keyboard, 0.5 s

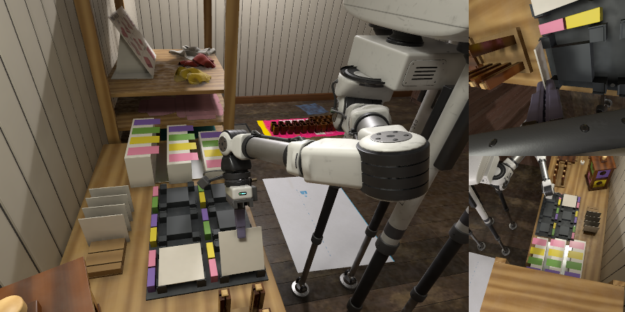R 37 540 473, 10 85 -52, -17 53 83, 1. Base. Camera 659, 2 55 83, 100 -4 0

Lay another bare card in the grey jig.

> f2 w2 z23
